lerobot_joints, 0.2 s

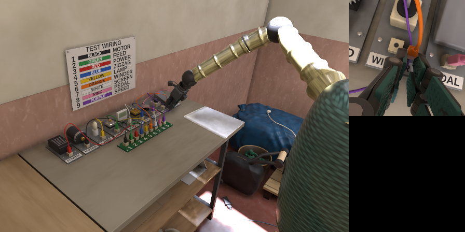R joints 123 49 22 92 -99 -28 59, 861 -528 38, 50 -10 -86, -19 -98 0, 12. Torso joints 681. Base. Camera 239 750 773, 36 -79 -50, -89 -46 7
{"j1.pos": 123.3, "j2.pos": 49.4, "j3.pos": 21.6, "j4.pos": 92.4, "j5.pos": -98.9, "j6.pos": -28.2, "j7.pos": 59.2, "grip.pos": 11, "t1.pos": 680.9, "forward.pos": 0.0, "left.pos": 0.0, "turn_left.pos": 0.0}

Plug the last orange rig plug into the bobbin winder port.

{"j1.pos": 124.0, "j2.pos": 50.1, "j3.pos": 22.0, "j4.pos": 91.3, "j5.pos": -96.4, "j6.pos": -28.9, "j7.pos": 55.7, "grip.pos": 0, "t1.pos": 679.8, "forward.pos": 0.0, "left.pos": 0.0, "turn_left.pos": 0.0}
